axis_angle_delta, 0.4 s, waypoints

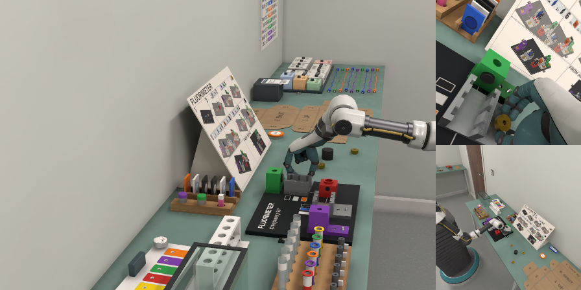R 517 -442 22, 0 0 -100, 96 -29 0, 24, tips 15 27 124, 23 68 125, 6 64 124, -10 43 56, -22 42 51. Base. Camera 578 1108 670, 10 -94 -34, -99 -10 -3

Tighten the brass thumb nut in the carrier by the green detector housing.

position: -0.1 0.0 0.0; rotation: 0.00 0.00 1.00 18.6; gripper: 2.3; thumb: 0.0 0.1 0.0; index: 0.0 0.0 0.0; middle: 0.0 0.0 0.0; ring: 0.0 0.0 0.0; little: 0.0 0.0 0.0
base: 0.0 -0.1 0.0
